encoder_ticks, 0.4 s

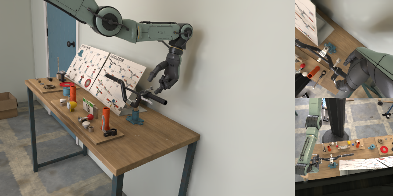R joints -19 57 38 -2 -109 -14, 643 202 233, -67 -41 -62, 51 36 -78, 40, tips 20 15 148, 20 97 150, 8 52 89, -13 48 80. Torso joints 754. Base. Camera 459 -721 498, 16 93 -33, 99 -13 11
1826,2698,2477,2027,803,1886,40,20,15,148,20,97,150,8,52,89,-13,48,80,754,0,0,2048

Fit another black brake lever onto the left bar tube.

1907,2589,2726,2218,789,1905,49,20,10,148,20,104,150,7,52,89,-13,48,80,754,0,0,2048
